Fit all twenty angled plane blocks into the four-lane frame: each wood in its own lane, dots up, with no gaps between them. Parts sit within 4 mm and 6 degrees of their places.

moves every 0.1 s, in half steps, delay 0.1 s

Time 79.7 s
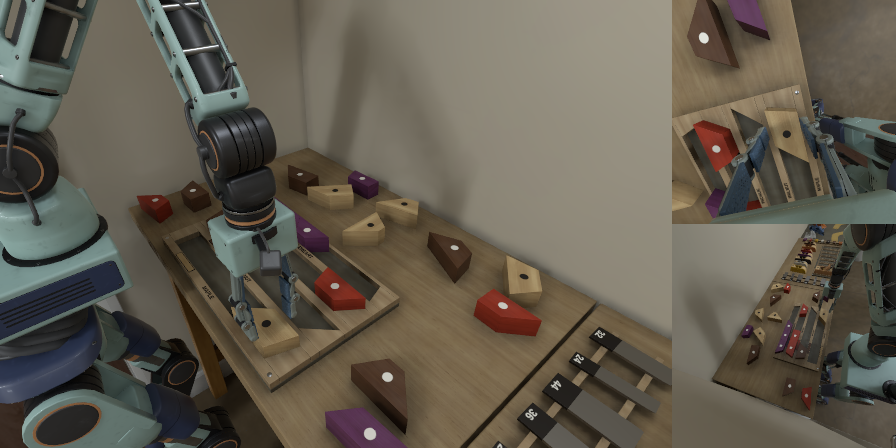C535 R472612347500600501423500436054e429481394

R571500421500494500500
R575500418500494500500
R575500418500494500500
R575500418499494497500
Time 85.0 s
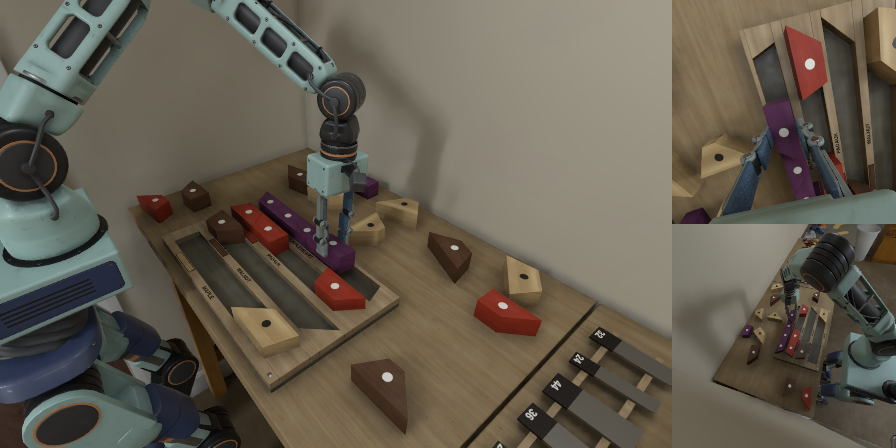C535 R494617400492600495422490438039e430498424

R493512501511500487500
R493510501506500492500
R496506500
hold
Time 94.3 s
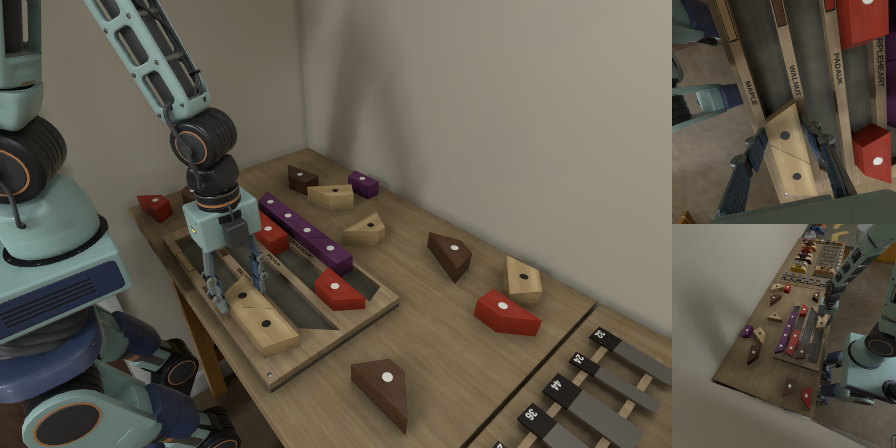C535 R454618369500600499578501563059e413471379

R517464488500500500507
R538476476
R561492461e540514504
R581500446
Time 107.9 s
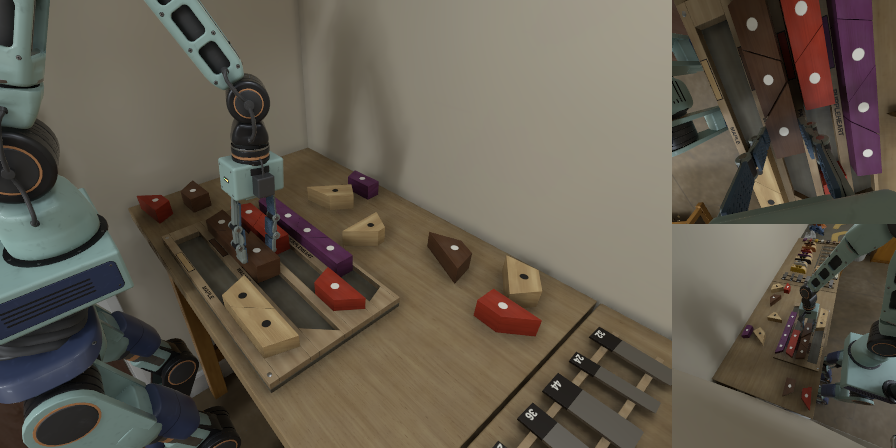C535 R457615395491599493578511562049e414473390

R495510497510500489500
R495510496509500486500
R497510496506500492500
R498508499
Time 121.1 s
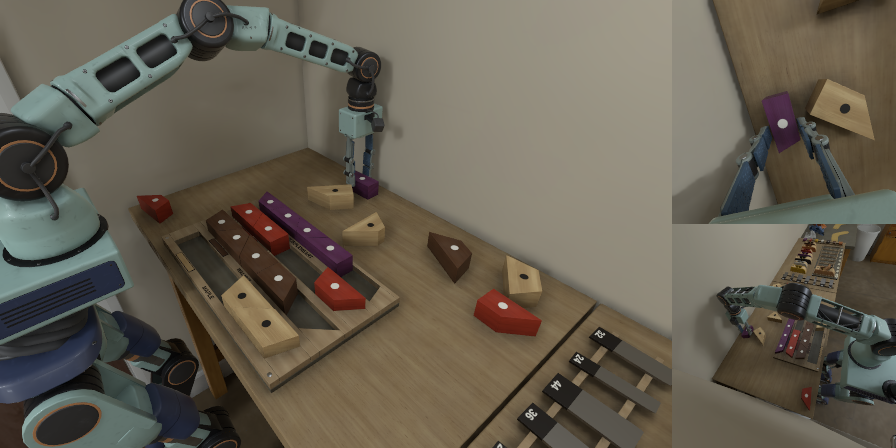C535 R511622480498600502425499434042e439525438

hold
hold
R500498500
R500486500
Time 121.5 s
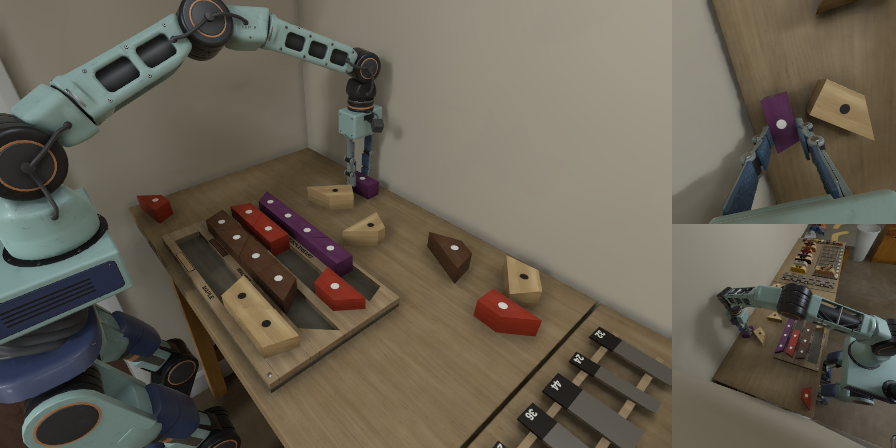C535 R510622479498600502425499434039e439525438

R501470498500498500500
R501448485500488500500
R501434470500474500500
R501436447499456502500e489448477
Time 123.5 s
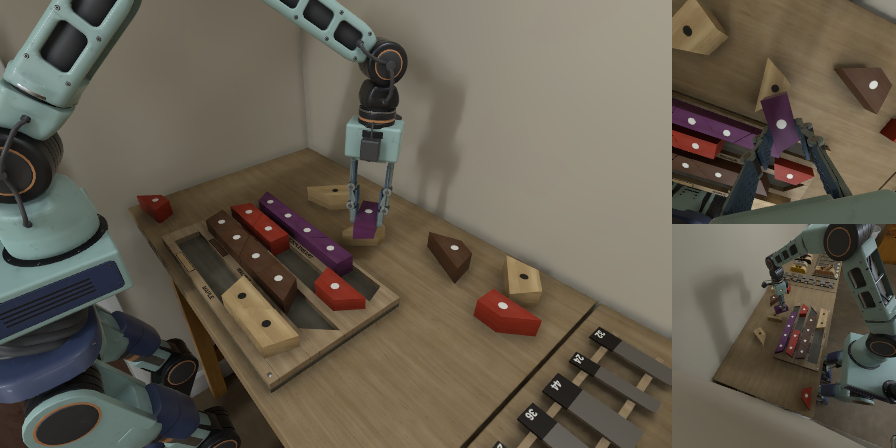C535 R512606406493600494598506482039e442491395

R500498411504422506500
R500502416504426506500
R500508427504434506500
R496522447503450504500
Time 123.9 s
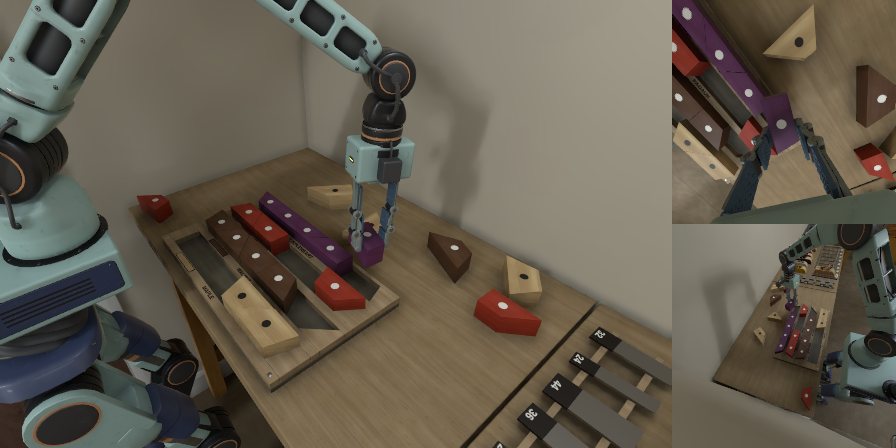C535 R512606387492599493592510539039e443489383

R493536472501468503500
R492540494499484502500
R494534504500494500500e509510509
R496520505
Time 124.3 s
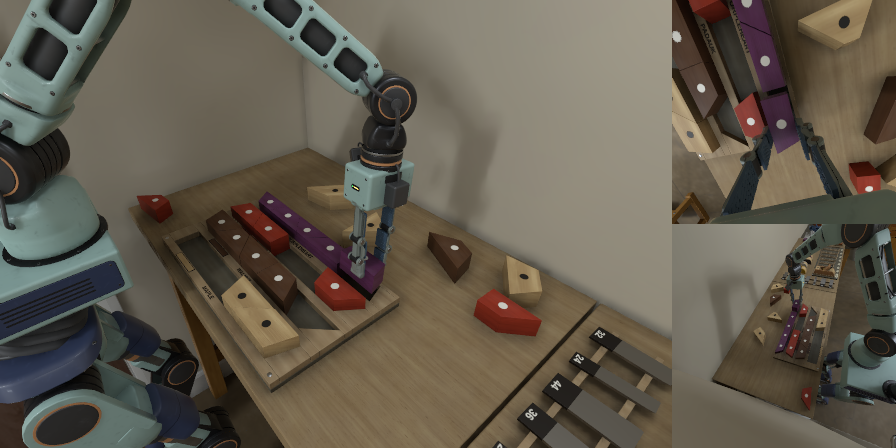C535 R511612379492599493578511562039e445491378

hold
R500498500500500500500
hold
hold
hold
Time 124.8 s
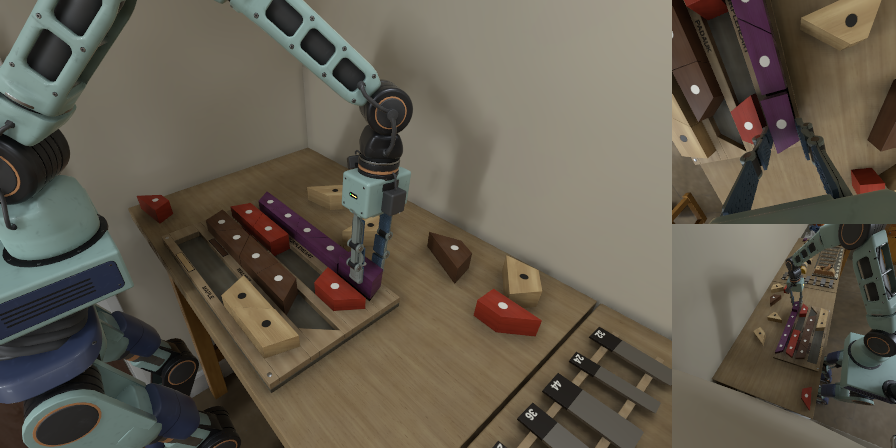C535 R510615380492599493578511562039e446492379

R497502505
R494504508
R495506506500498500500
R499506502
R504508502
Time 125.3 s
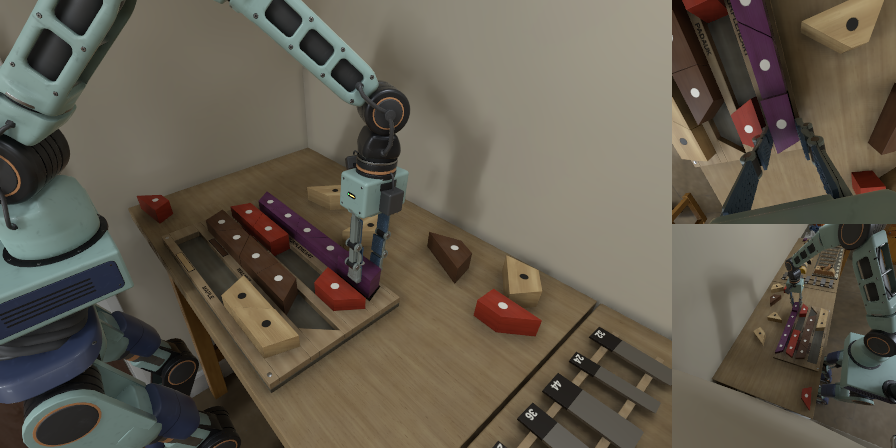C535 R509616381492599493577511563039e445492380

R505508503
R500510500505500494500
R495512497510500489500
R495510496510500489500
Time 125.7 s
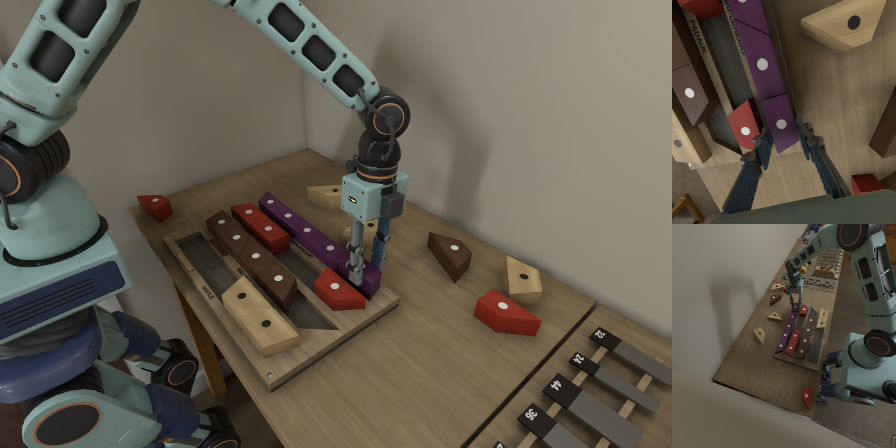C535 R509618381494600494577508563039e446492379

R497510496505500494500
R497506496502500496500
hold
hold
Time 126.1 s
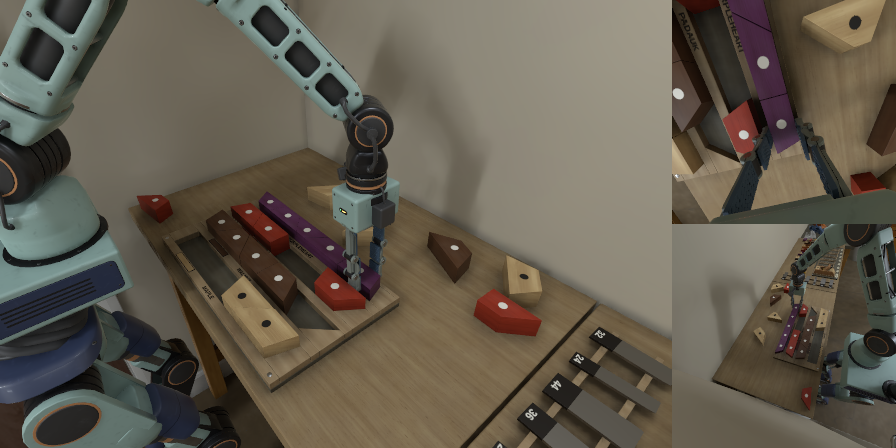C535 R509620380500600499578501563039e444490376

R500500500500500500500
hold
R500502500500500500510
R500502500500500500505
hold
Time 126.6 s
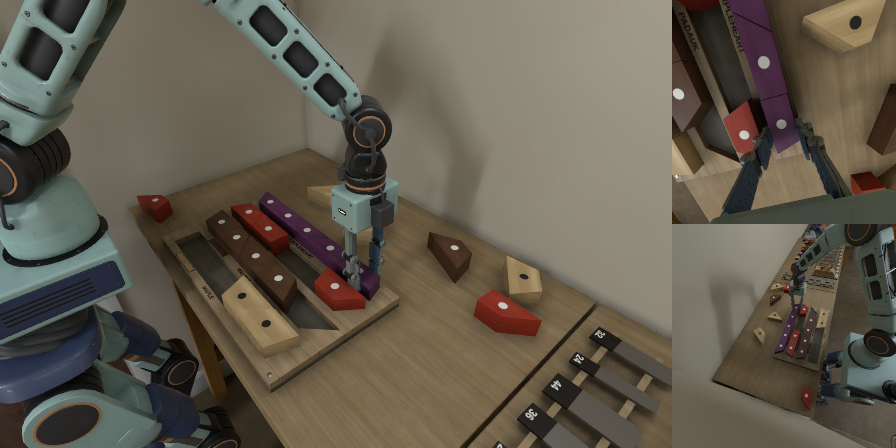C535 R509620380501600499578500563040e444490376

hold
R500496500
R500486500
R502472501
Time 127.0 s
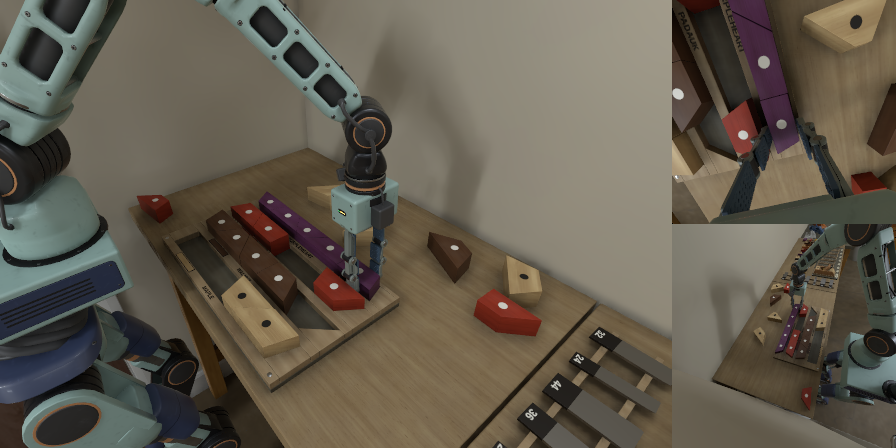C535 R509620380500600499578500563044e444490376

R506458505500506500500
R517454510500512500527
R539466525500528500500
R561486540500546500500
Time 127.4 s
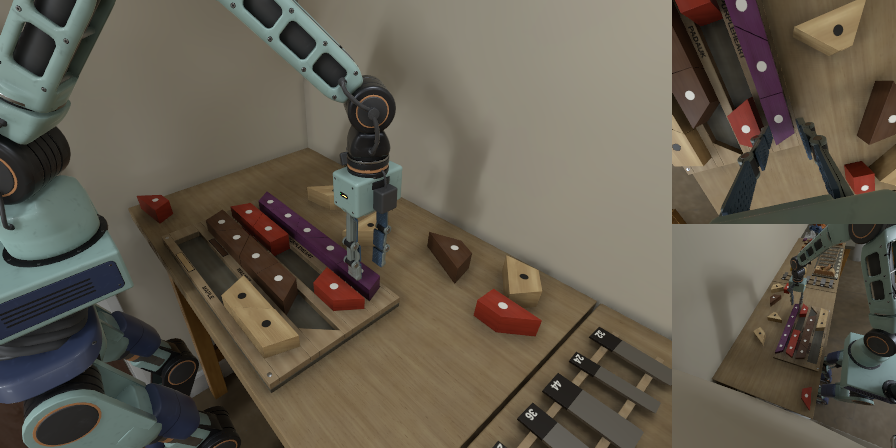C535 R510612381501600499580500560045e441487376

R581498552500560500500
R595500561502568501500
R601502566500574500500
R595502561500570500500
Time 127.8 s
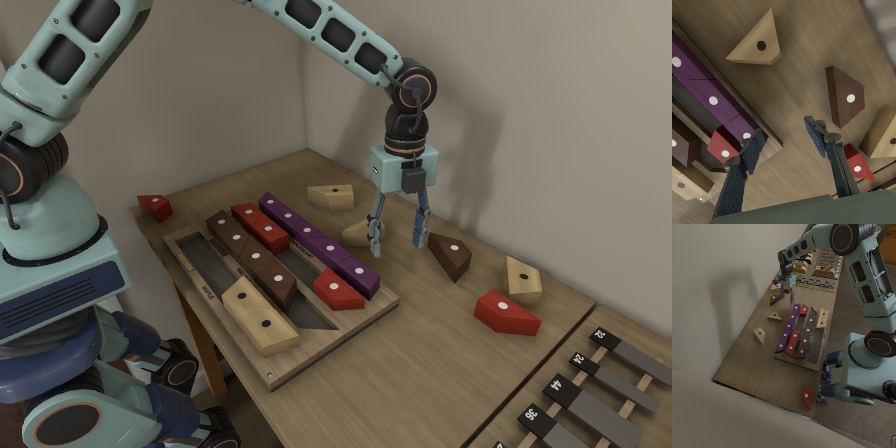C535 R527609392499600499598501521071e451498385

R580500554501560498500
R561500538502546496500
R536500522502526496500
R517498510501510498500
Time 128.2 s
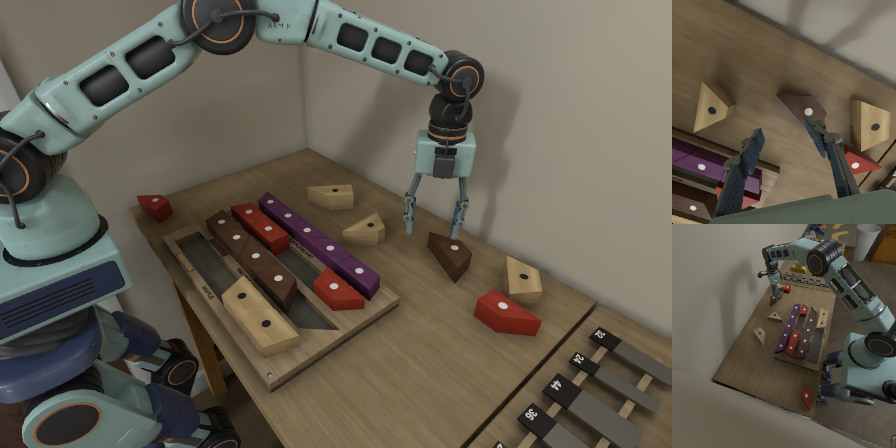C535 R544610404498600500597502476071e462517392

hold
hold
R501500498
hold
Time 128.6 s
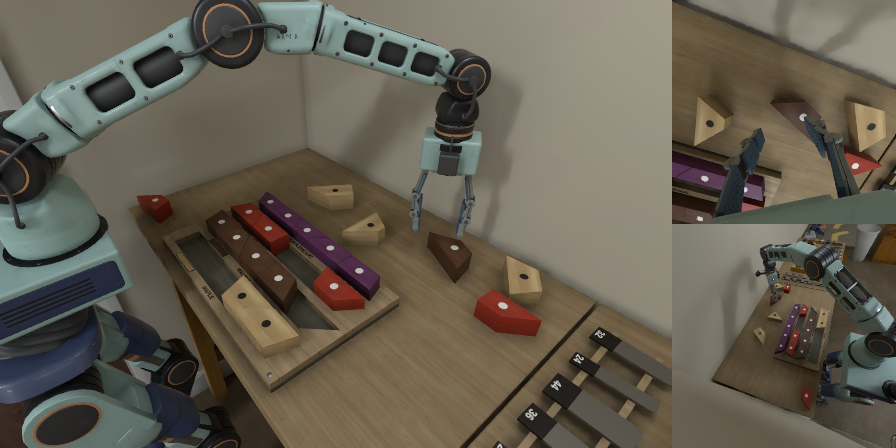C535 R546610405498600500596502472071e463520393

hold
hold
B500499500
B502494500
B504488500
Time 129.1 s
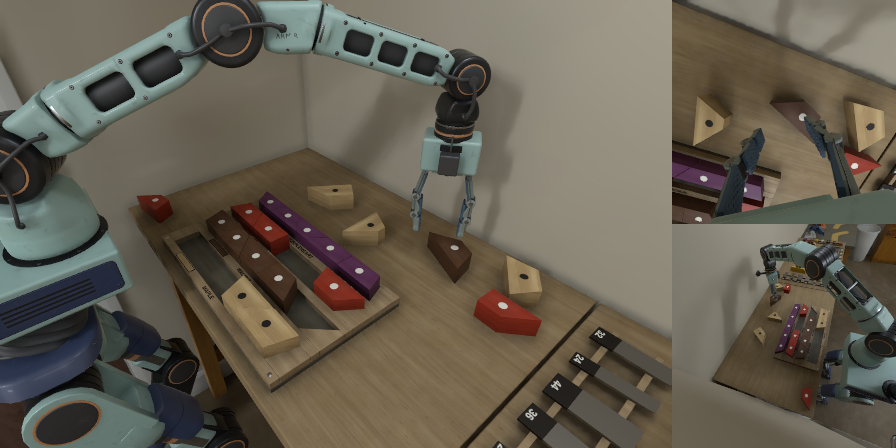C535 R547610405499600500596501472071e463519393

B506481500
B507476500
R500500500500502500500 B508471500
R500500500 B509468500
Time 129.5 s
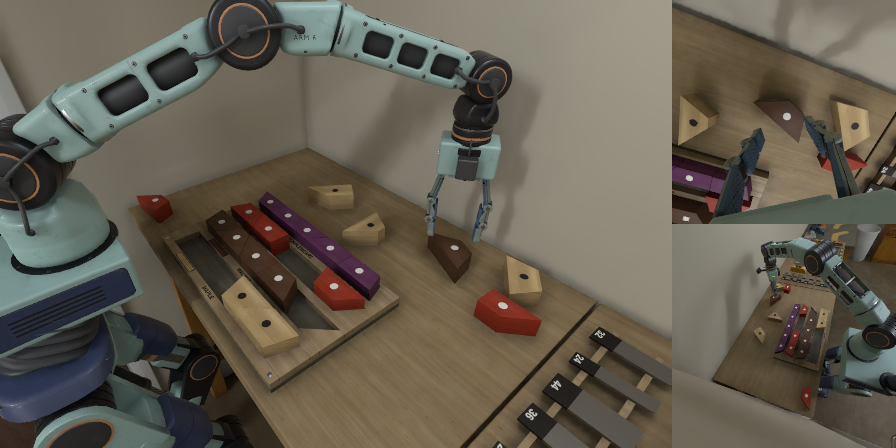C535 R554610400499600500596501472071e469519388

B510466500
B511466500
B511466500
B510468500
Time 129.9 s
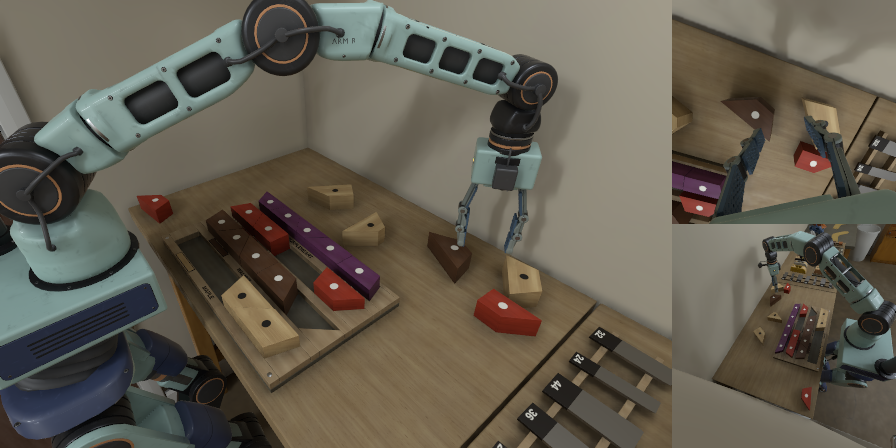C535 R567610391499600500596501471071e482519380

B508470500
B507474500
B506479500
B505485500
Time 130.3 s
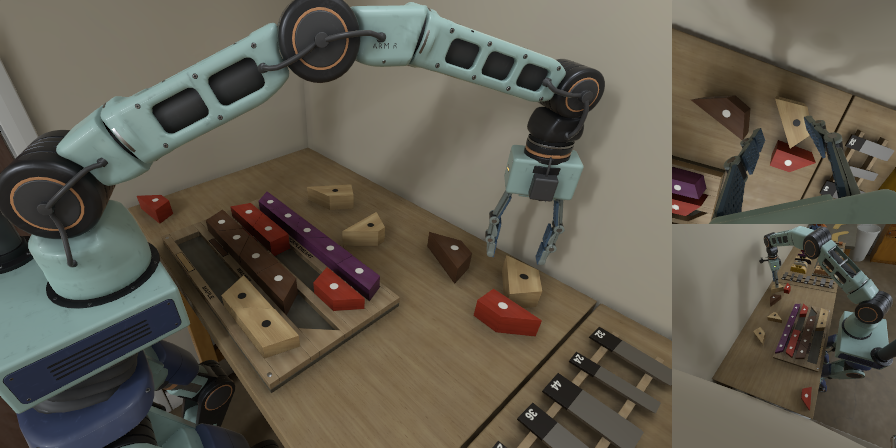C535 R577610384499600500596501471071e493519372

B503492500
hold
hold
hold
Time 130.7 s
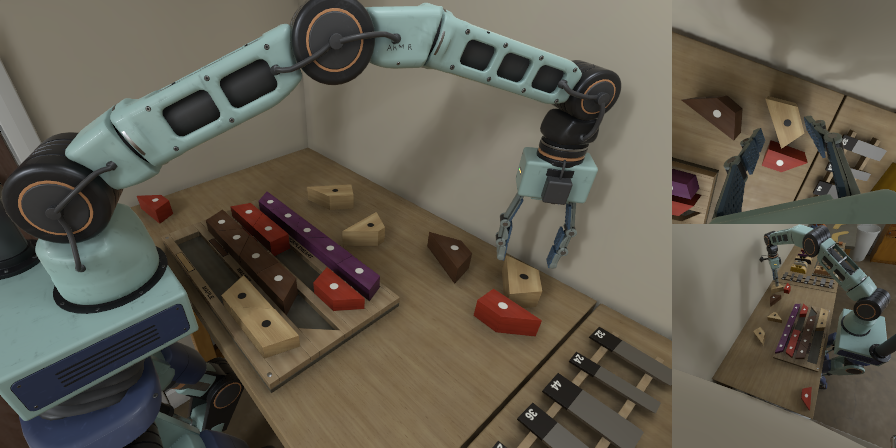C535 R581610382499600500596501471071e497519370

hold
R504514497
R505528494
R506536492
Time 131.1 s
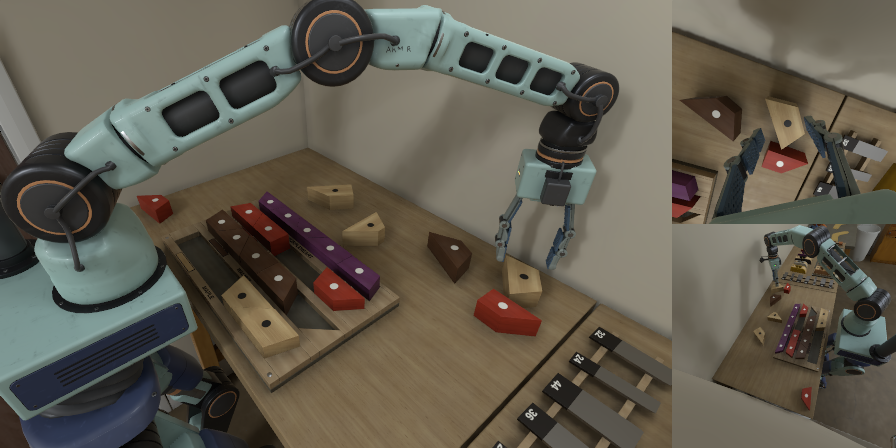C535 R581612381499600500596501471071e497520370

R508534493
R504530495
R501526498
R498524499
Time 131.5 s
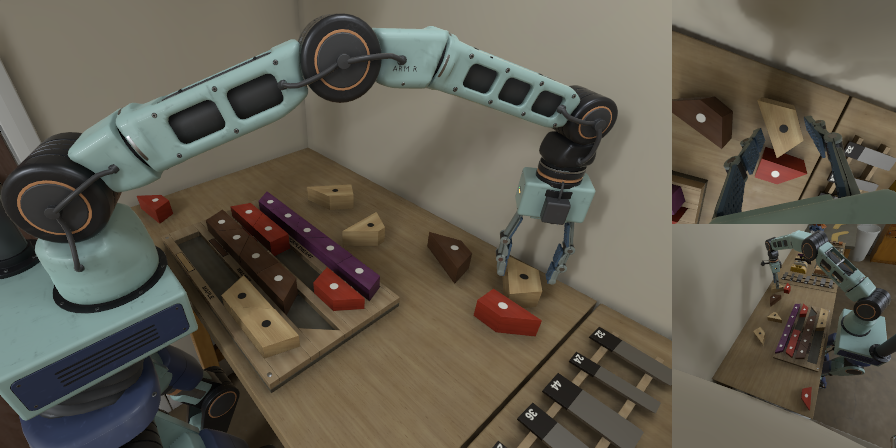C535 R582619380499600500596501471071e499524369

R500520500500498500474
R502512501
hold
hold
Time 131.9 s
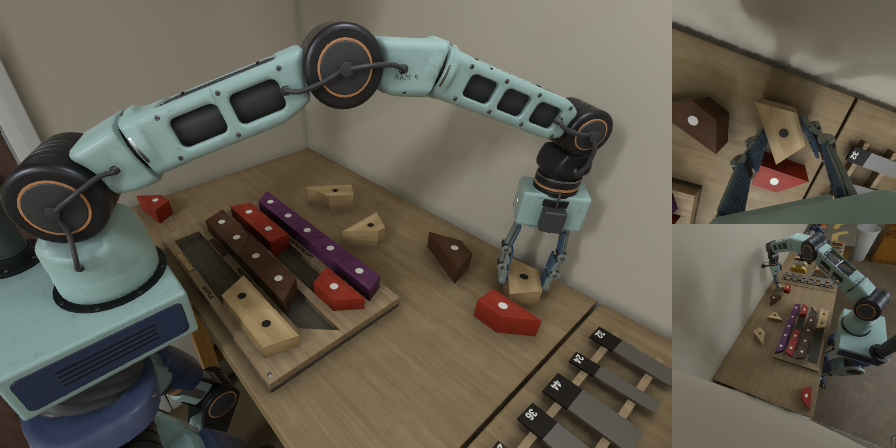C535 R582622380499600500596501472055e500526369

hold
hold
R498496499
R499484497
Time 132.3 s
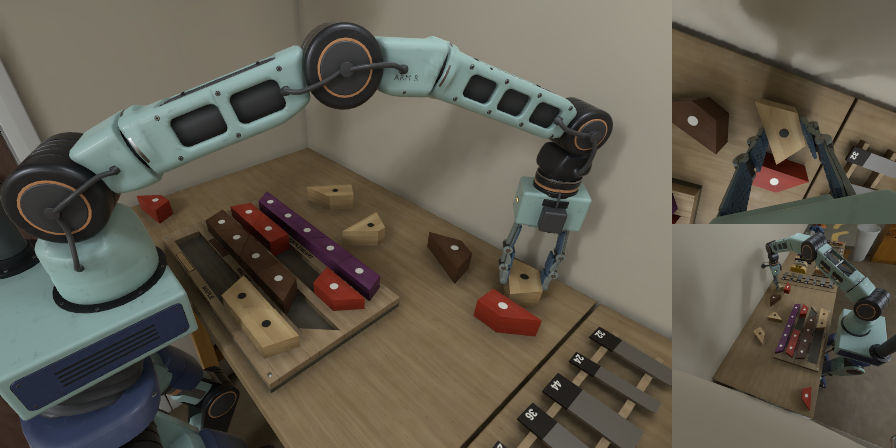C535 R582622380499600500596501472054e500526369

R500464500
R492442503
R480430506500496500500
R453432515499490502500
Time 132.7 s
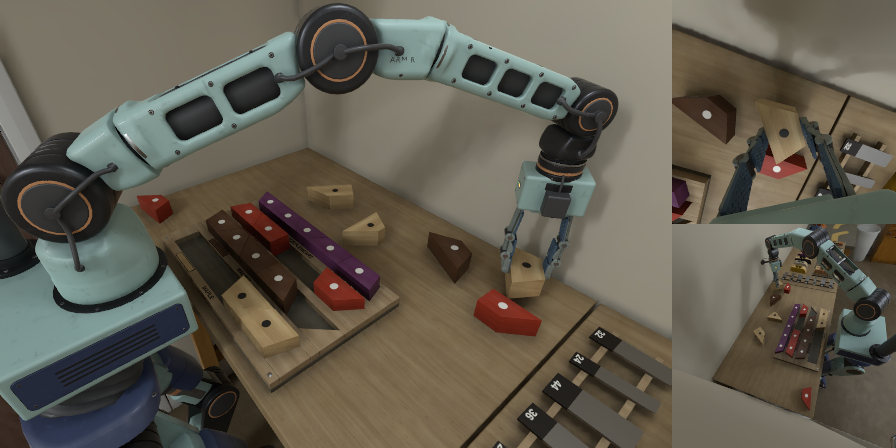C535 R581613380499600500596501472054e498522369

R424444524499484502500
R399466534497480501500
R383486537498476504500
R377498539497474505500
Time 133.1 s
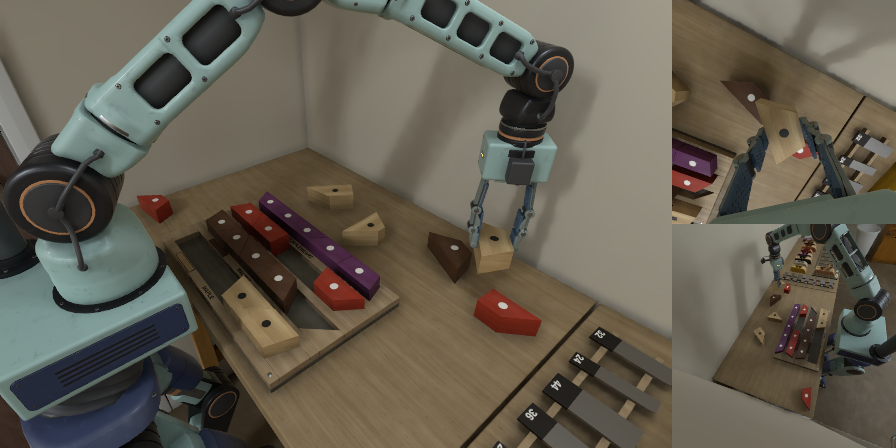C535 R563603386499600499599500485054e486502371

R377500539497474505500
R373500539497474505500
R375500538499476506500
R375500538499474506500
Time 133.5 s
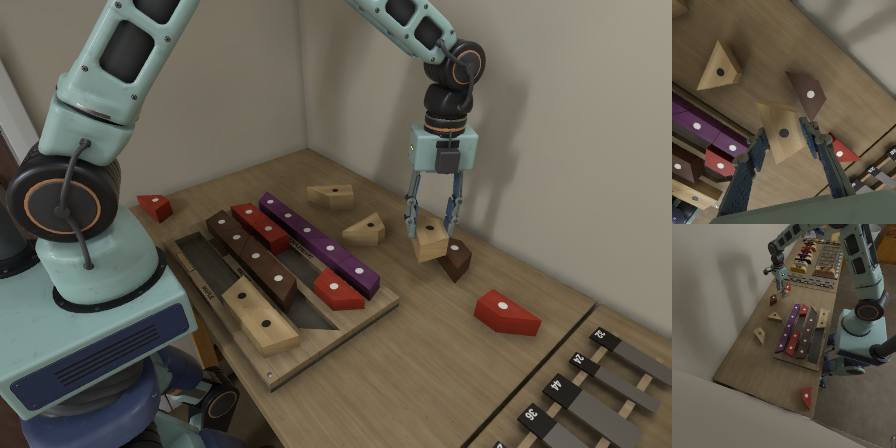C535 R536603394497600497600503505054e470486373

R377498539500474504500
R377500539498474504500
R375500538497476505500
R377500539499476506500
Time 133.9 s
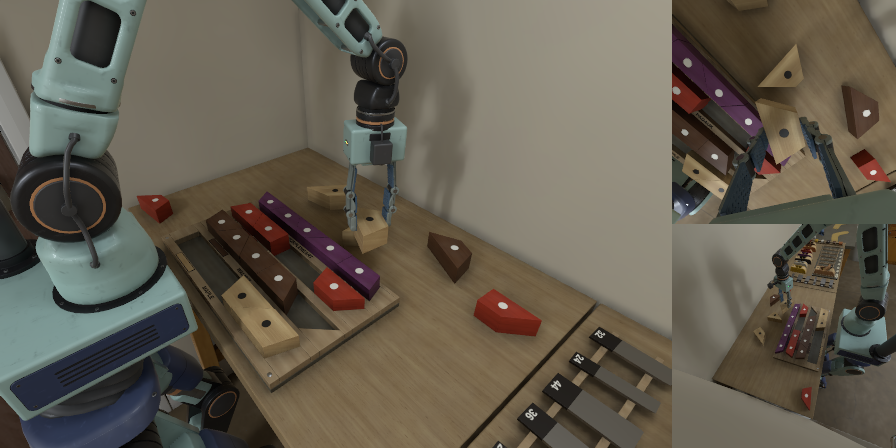C535 R508603402496600495597505524054e455477372

R374498540499474506500
R375498538500474504500
R377500539500474504500
R377500539499476506500
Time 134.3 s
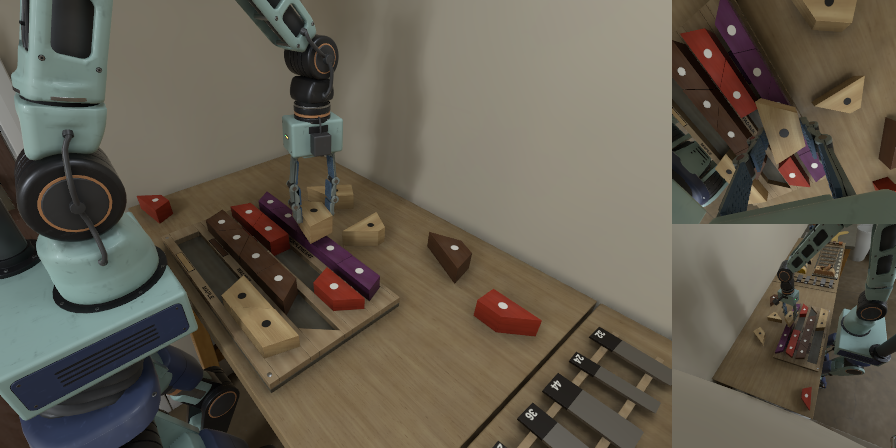C535 R481603410495600494591507542054e442472371

R376500540501476507500
R385498536502476505500
R400498532500480504500
R429500523500486504500
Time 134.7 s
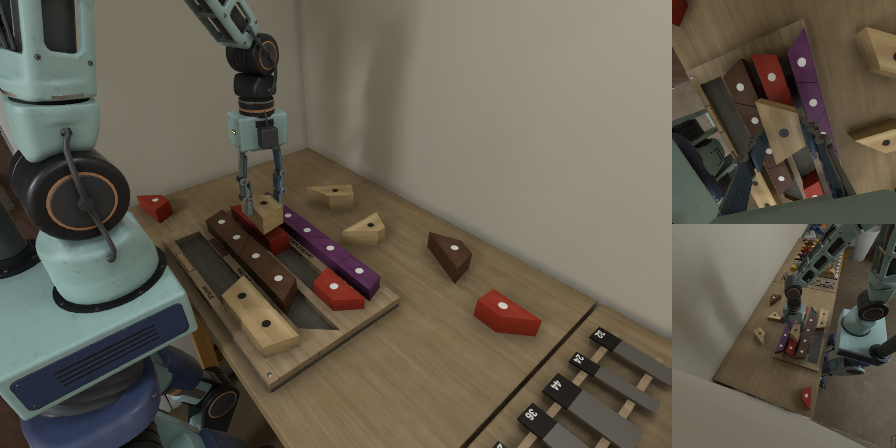C535 R456603418494600493581509558054e433469370

R455500516500490504500
R479498507
hold
hold
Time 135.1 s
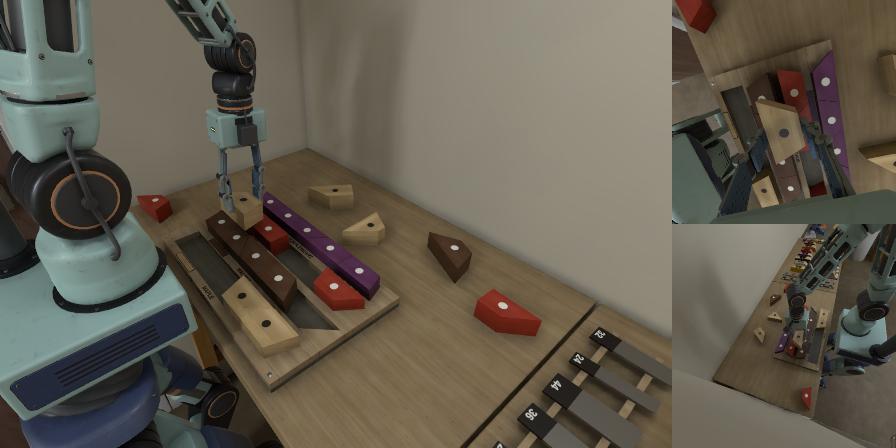C535 R447603421492599492577511563054e430469371

R502500501
hold
hold
B498498500
B492493500
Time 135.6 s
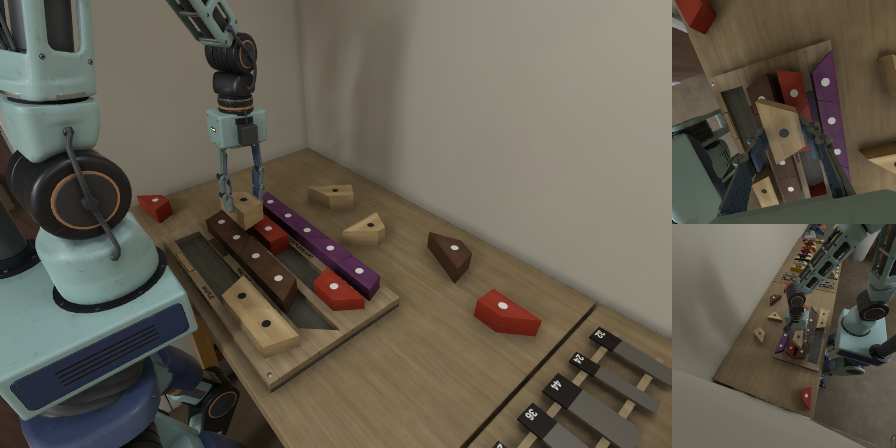C535 R447603421492599492577511562054e430469371

B485485500
B477478500
B471472500
B468469500
